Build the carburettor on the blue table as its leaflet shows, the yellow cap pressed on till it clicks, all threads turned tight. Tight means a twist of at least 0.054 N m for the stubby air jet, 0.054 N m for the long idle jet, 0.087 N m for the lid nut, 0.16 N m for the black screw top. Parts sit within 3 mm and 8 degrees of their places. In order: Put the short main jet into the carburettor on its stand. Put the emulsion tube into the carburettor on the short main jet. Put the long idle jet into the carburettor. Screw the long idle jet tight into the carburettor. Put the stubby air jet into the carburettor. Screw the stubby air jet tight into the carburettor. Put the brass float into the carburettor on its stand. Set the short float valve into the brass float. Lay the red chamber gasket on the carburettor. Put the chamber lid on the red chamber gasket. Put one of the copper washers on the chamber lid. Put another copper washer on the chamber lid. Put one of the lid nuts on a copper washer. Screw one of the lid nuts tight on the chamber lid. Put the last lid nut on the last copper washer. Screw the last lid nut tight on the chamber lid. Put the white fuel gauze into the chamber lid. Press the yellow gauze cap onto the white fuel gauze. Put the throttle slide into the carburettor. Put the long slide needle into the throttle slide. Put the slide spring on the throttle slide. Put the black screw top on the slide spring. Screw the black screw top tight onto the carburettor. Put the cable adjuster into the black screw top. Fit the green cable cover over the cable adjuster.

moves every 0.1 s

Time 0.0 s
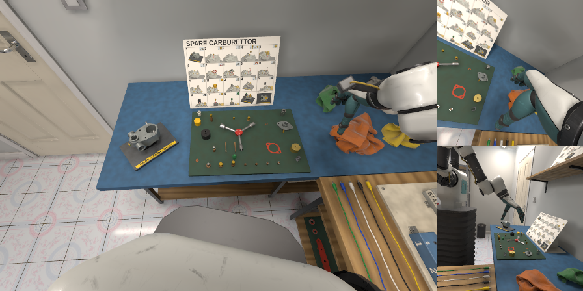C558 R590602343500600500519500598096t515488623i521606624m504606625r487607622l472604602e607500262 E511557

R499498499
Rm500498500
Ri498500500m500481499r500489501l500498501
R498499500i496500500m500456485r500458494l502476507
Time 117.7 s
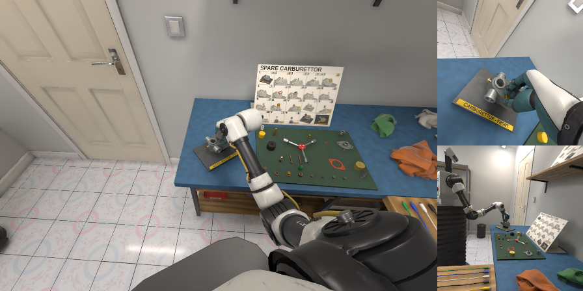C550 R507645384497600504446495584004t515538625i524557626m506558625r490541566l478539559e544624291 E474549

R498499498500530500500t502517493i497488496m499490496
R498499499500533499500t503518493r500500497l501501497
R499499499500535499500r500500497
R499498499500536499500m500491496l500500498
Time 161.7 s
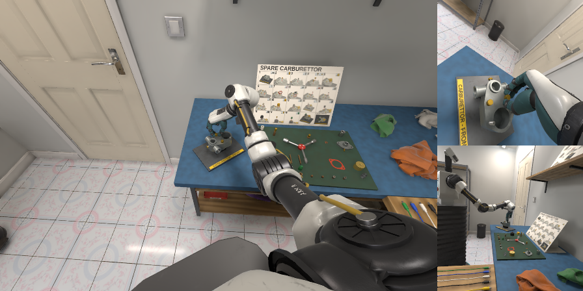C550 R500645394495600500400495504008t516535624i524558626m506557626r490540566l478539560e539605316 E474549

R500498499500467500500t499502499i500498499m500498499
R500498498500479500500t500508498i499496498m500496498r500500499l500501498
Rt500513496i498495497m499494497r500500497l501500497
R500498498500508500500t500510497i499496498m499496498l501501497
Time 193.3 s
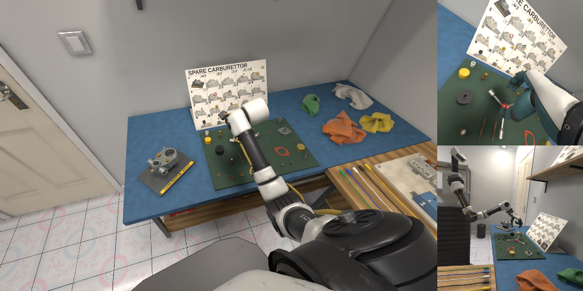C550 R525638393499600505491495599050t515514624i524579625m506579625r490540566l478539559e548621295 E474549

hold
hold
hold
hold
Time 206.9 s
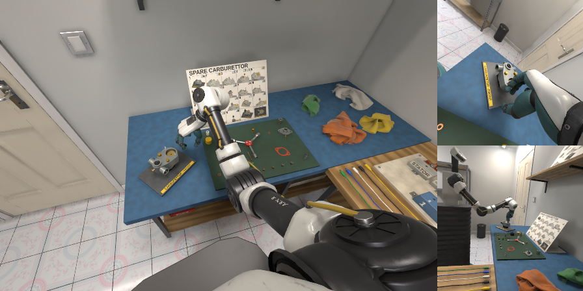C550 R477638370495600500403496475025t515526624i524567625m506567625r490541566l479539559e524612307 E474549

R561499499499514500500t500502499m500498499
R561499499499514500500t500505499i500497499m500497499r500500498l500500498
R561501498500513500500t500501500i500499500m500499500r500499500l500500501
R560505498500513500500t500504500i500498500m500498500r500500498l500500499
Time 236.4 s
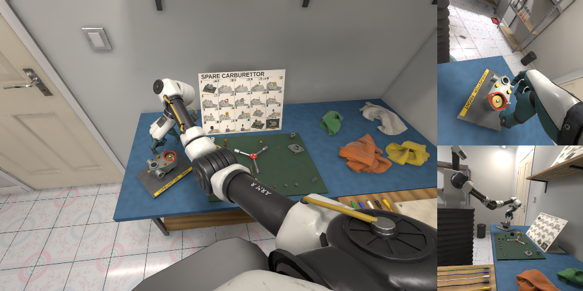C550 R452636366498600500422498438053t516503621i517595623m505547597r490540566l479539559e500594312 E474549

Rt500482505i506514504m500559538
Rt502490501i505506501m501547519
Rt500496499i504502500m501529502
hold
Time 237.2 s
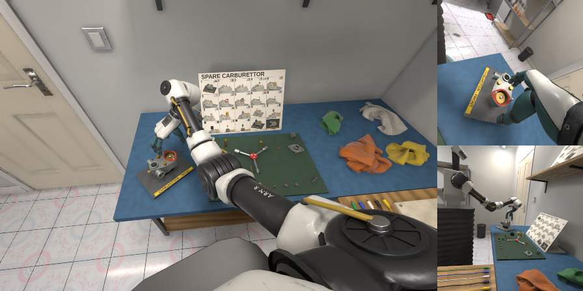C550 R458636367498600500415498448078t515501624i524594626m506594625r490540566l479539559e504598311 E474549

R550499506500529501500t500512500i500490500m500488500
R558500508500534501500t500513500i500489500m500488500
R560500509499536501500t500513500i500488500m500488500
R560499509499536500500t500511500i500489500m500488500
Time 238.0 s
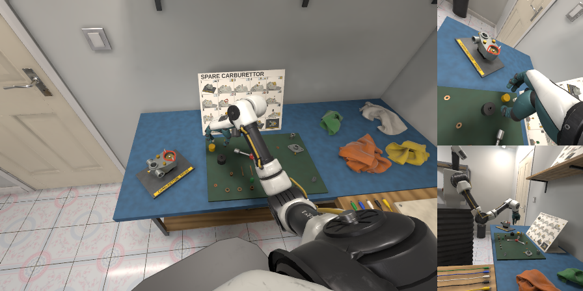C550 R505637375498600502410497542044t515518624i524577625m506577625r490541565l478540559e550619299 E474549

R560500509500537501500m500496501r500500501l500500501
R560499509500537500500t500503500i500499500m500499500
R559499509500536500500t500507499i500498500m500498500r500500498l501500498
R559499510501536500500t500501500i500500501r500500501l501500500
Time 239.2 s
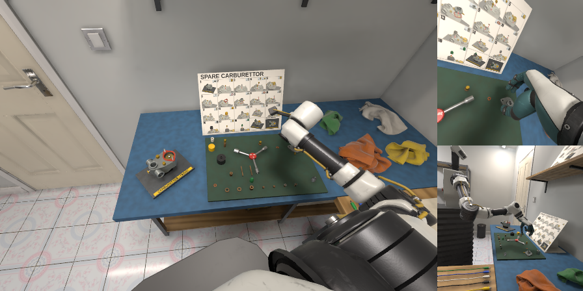C550 R579638389501600504540495591038t515520625i524573625m506574625r490540566l479540559e598598288 E474549

R556513509500535499500
R542527507500527499500
R526538504500518500500
R511535501500509500500
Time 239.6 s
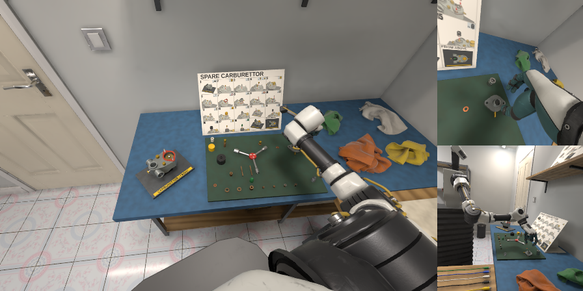C550 R595649392503600504569495573038t515520625i524573625m506574625r490540566l479540559e591604291 E474549

R502524499
R498515499
R498512499
R498507499
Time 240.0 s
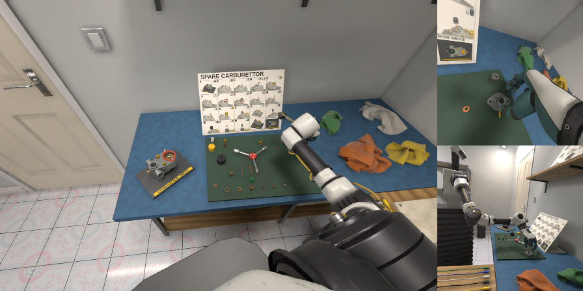C550 R595656392503600504569495572038t515520625i524573625m506574625r490540566l479540559e587608291 E474549

R499502499
hold
hold
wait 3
R499506499
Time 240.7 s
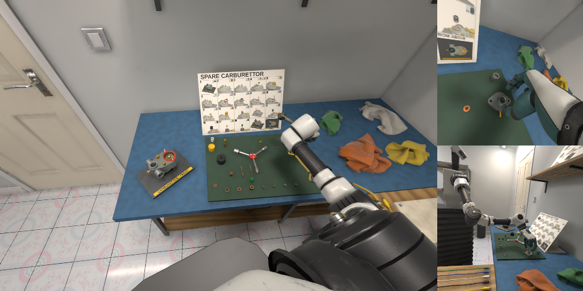C550 R595657392503600504569495572038t515520625i524573625m506574625r490540566l479540559e586609291 E474549

R498513499
R498515499
R498512499
R499506499
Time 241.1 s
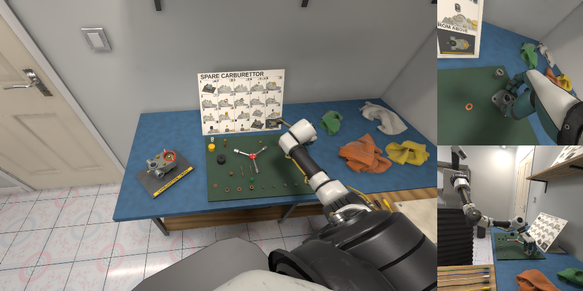C550 R595663392503600504569495572038t515520625i524573625m506574625r490540566l479540559e583611290 E474549

hold
hold
Rt500506500i500495500m500495500
hold
Ri500495500m500495500
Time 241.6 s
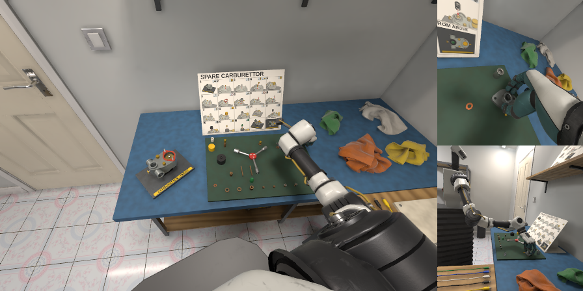C550 R595663392503600504569495572029t515525625i524569625m506569625r490540566l479540559e583611290 E474549

Rt500505500i500495500m500495500
Rt500504500i500495500m500495500
Rt500505500i500495500m500495500
Rt499500500i500495500m500495500
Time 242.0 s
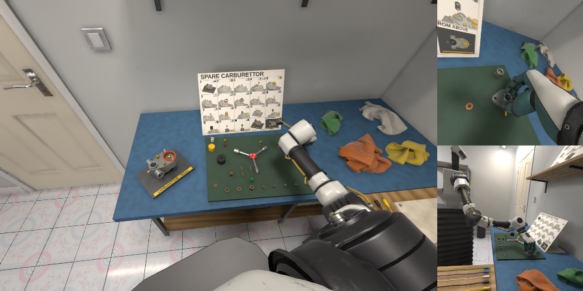C550 R595663392503600504569495572020t515529625i524564625m506564625r490540566l479540559e583611290 E474549

Rt500499500i500495500m500495500
Ri500500499m500495500
R499499499t501506498i500499499m500499499
Rt501512497i499498499m500499498r500500498l500500498
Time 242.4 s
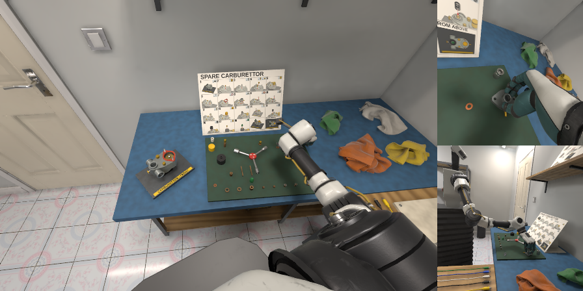C550 R595663392503600504569495572018t515528624i524563625m506561625r490540566l479540559e583611290 E474549

Rt501510498i499497500m500500499r500500497
Rt500506499l501500497
Rt500506499i499495499m500497499r500500497
Rr500500497l501501498
Rl500500498
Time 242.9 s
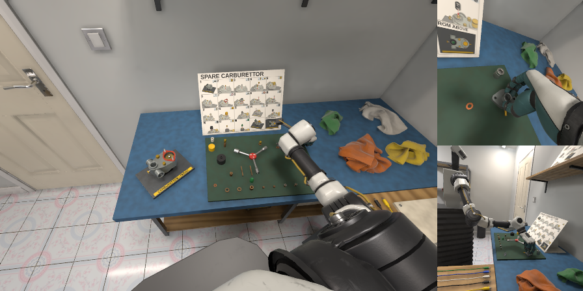C550 R595663392503600504569495572017t515530624i524563626m506562625r490540561l479540556e583611290 E474549

Rr500501497l500500498
Rl500500498
R499496499
R499491499r500501499l500501499
R499484500
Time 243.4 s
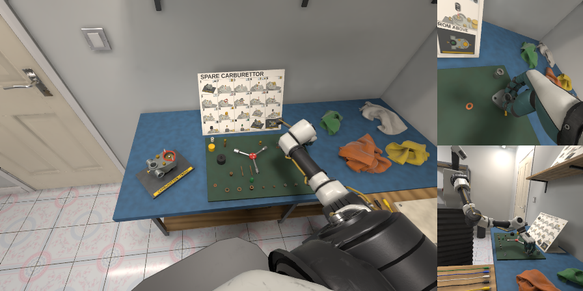C550 R595662391503600504569495572018t515529624i523563626m506562625r490541559l479540553e583611290 E474549

R499479499
R496469498500498500500t501507498
R490455497500495500500t501508498i500495498r500501499l500500499
R478448496500489500500t501509498m500497499r500501498
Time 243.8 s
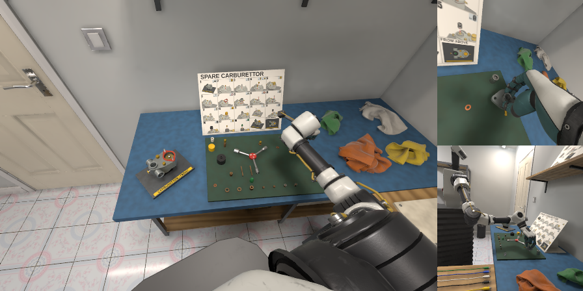C550 R593650391503600504567495574017t515530624i524563626m506562625r490542558l478541553e590606290 E474549

R464451493500481500500l500501499
R451464490499474500500l500501499
R441478489499469500500i499495499
R436491488500467500500
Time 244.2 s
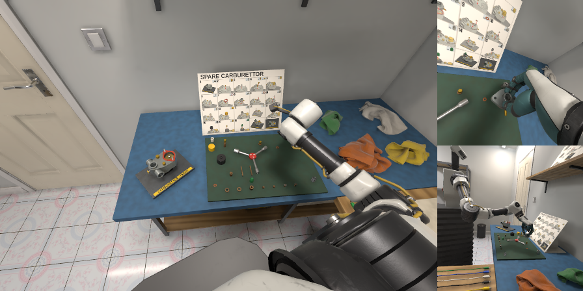C550 R575635388502600505540495592017t515530624i524563625m506562625r490543557l478542551e596600289 E474549

R434497488500466500500
R434499488500466501500
R435498489500466501500
R435498489500466501500
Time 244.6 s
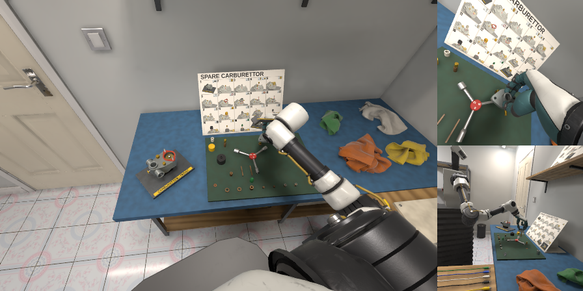C550 R550635383500600505493495600017t515530624i524563626m506562625r490543557l478542551e587610287 E474549

R434498489500466500500
R434499489500466500500
R434498489500466500500
R436498489500466501500
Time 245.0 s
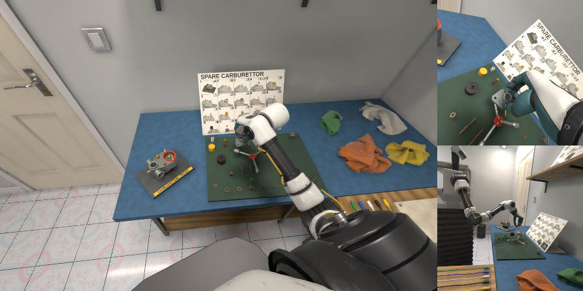C550 R523635378498600504448496585017t515530624i524563626m506562625r490543557l478542551e568620290 E474549

R435498488500466501500
R435498488500466500500i498494498r499501499
R435498488500466500500
R435498488501466500500
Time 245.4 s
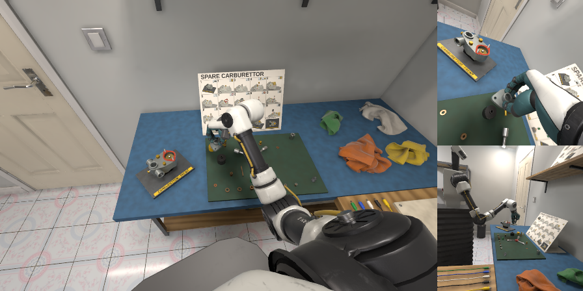C550 R497635374496600502414496551017t515530624i524562625m506562625r490543556l478542551e543622295 E474549

R437498488501467500500
R435498487500466501500
R436498487500466500500
R438498488500467500500
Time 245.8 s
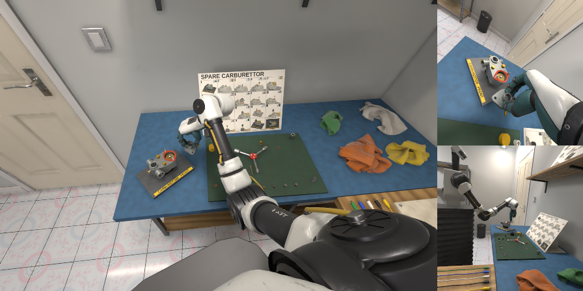C550 R471635369495600500400495506017t515530624i523562625m506562625r489543556l478542551e519616300 E474549

R443497489500470500500
R455499491500477501500
R472503493501485501500
R488504496501493500500
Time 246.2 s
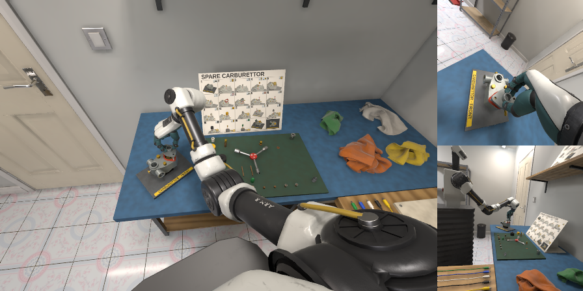C550 R453636365495600499404495473017t515530624i523562625m506562625r489543556l478542551e506606304 E474549

hold
R499499499
hold
hold
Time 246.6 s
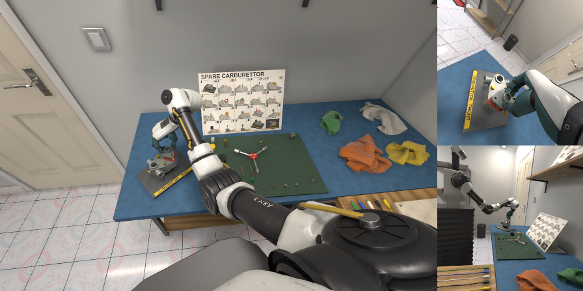C550 R452637365496600499405495470017t515530624i523562625m506562625r489543556l478542551e504605304 E474549

hold
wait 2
R500500499500499500500
R500501500499498499500
hold
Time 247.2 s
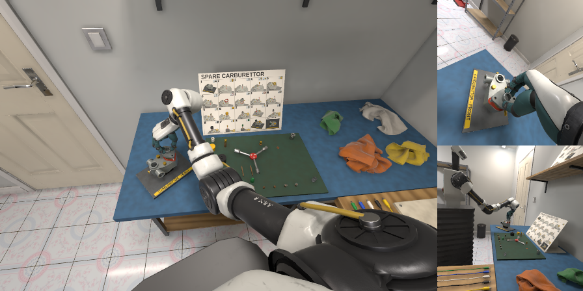C550 R452638365496600498405496469017t515530624i523562625m506562625r489543556l478542551e504605305 E474549

R499499500
hold
hold
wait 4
R500499498
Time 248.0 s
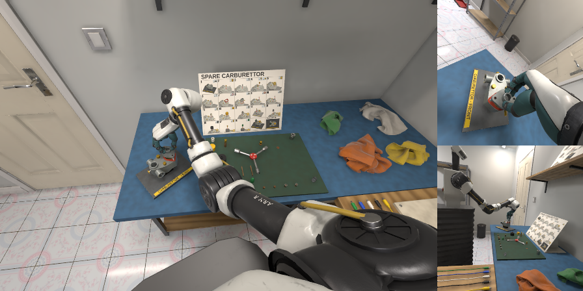C550 R452638366496600498405496469017t515530624i523562625m506562625r489543556l478542551e504604305 E474549

R500500498
R500501498
R499501499
R499501499
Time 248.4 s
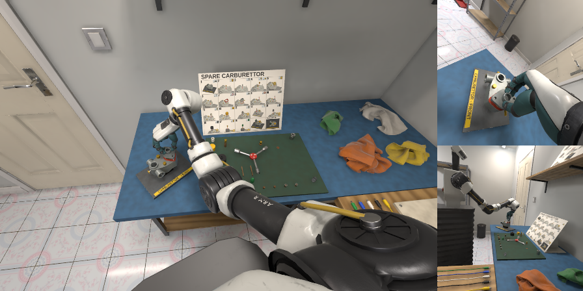C550 R452639366496600498405496469017t515530624i523562625m506562625r489543556l478542551e504604305 E474549

hold
R500499498
hold
hold
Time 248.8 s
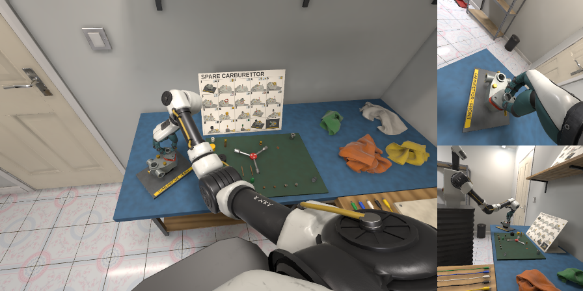C550 R452639365496600498405496469017t515530624i523562625m506562625r489543556l478542551e504605305 E474549

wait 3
R499502499
R499505499
R500507499
R500505499
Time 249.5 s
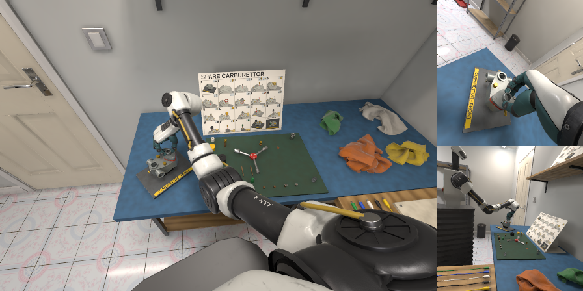C550 R452642366496600498405496469017t515530624i523562625m506562625r489543556l478542551e504605305 E474549

R500503499
Rt501506499i500496499m500498500
Rt500502500i500499500m500499500
Rt500499500i500501500m500501500
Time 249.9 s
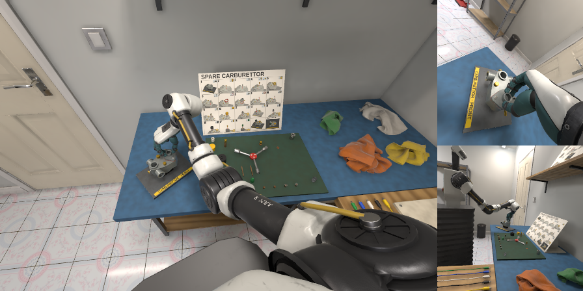C550 R452643366496600498405496469018t515529625i524563626m506562626r489543556l478542551e505605305 E474549

Rt500497500i499503500m500503500
Rt500495500i500505500m500505500
Rt500494500i500507500m500508500r500498503l501498503
Rt500496500i500505500m500506500r500499503l500499503
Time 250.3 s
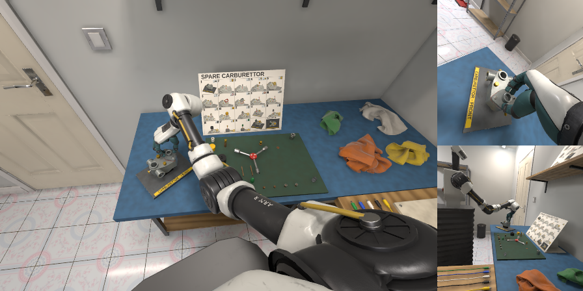C550 R452643366496600498405496469030t515524625i524569626m506569626r490542558l478541553e505605305 E474549

Rr500499505l501498505
Rr500499503l500499503
Rr501497504
Rr501498504l500500502
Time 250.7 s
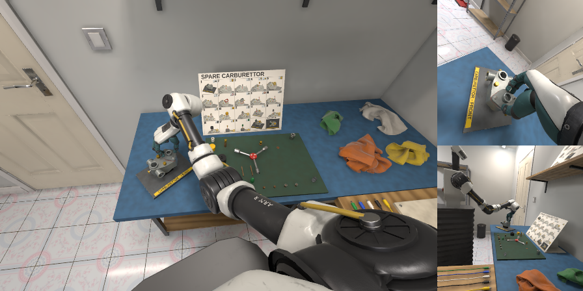C550 R452643366496600498405496469033t515523625i523570626m506571626r490540563l478539556e505605305 E474549

Rt500501500
Rr500500502
Rr499501502l501500502
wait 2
R499490498
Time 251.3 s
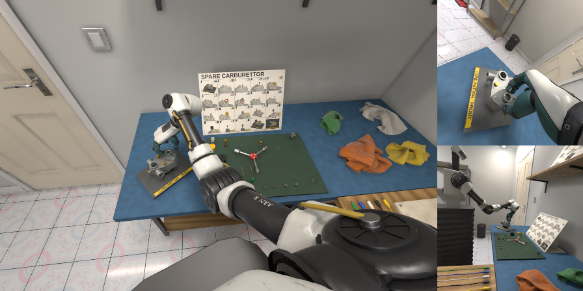C550 R452643366496600498405496469032t515524625i523570626m506571626r490540566l479540559e505605305 E474549

R499481498
R499477499
R500481499
R500487499
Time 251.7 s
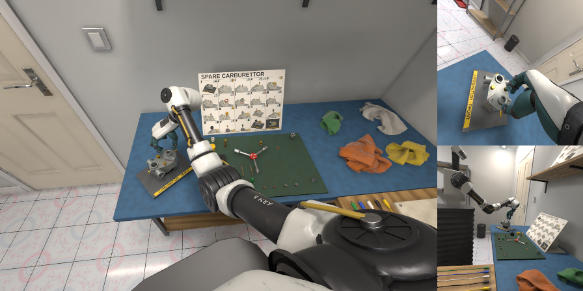C550 R452636366496600498405496469032t515524625i523570626m506571626r490540566l479540559e504604306 E474549

hold
hold
hold
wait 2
Rt500496500i500505501m500496498
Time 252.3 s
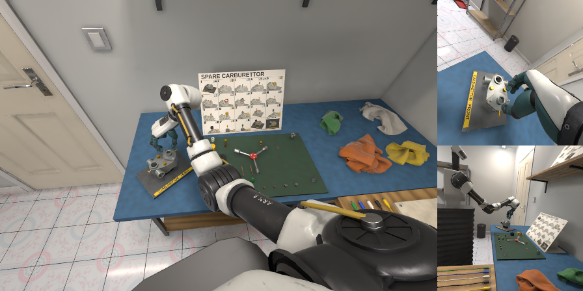C550 R452635366496600498405496469032t515524625i523571626m506570626r490540566l479540559e504603306 E474549

Rt500485501i498517502m499483486
Rt500473500i495528500m499476469
Rt500470498i494528497m500478456
Rt501478497i494519496
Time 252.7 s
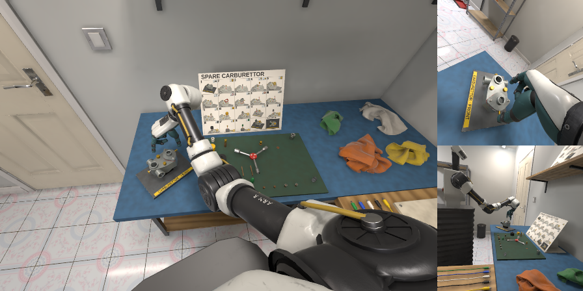C550 R452635366496600498405496469061t515495625i518601625m506544587r490540566l479540559e504603306 E474549

Rm501497483
Rt500495499m500499494
Rm500501496
hold
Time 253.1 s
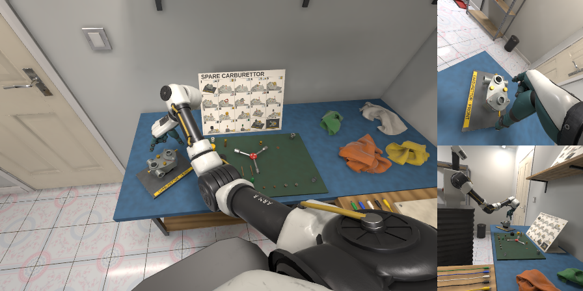C550 R452635366496600498405496469072t515487623i515606624m506543575r490540566l479540559e504603306 E474549

R503499497500501500500t500515502i499491502
R512499492500503500500t500512502i499488502
R524500486501506499500t500513500i500486501
R538501480501509499500t500508496i500488494
